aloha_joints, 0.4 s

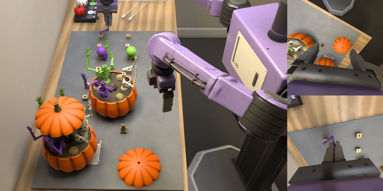R joints 92 70 74 48 -51 -94 -70, 495 -664 101, 3 0 -100, -96 27 -3, 7. L joints 129 21 70 101 96 97 -138, 424 16 292, 0 0 -100, 0 100 0, 94. Torso joints 773. Base. Camera 638 666 1100, -15 -63 -76, -97 25 -2
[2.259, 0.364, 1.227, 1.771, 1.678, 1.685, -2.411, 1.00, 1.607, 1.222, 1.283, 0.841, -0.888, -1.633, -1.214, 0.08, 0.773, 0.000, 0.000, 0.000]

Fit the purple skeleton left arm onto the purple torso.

[2.259, 0.365, 1.227, 1.771, 1.678, 1.685, -2.412, 1.00, 1.807, 1.269, 1.305, 0.963, -0.882, -1.880, -0.946, 0.07, 0.773, 0.000, 0.000, 0.000]
